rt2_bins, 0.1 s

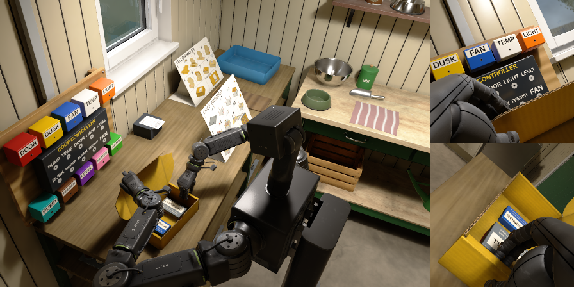R 457 -130 67, 0 0 -100, 1 100 0, 21, tips 13 24 105, 20 57 105, 5 58 105, -9 35 48, -19 35 44. L 562 78 266, 58 -43 -69, -76 1 -65, 13, tips 14 -29 104, 20 -54 106, 5 -54 105, -8 -35 48, -18 -34 43. Base. Camera -130 708 1210, 38 -67 -64, -84 -54 6

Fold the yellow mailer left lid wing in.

0 128 128 128 128 128 128 105 128 126 128 128 129 128 128 129 128 128 128 127 129 127 130 128 128 128 128 128 128 184 128 129 128 128 128 128 128 130 128 128 128 128 128 128 128 128 128 128
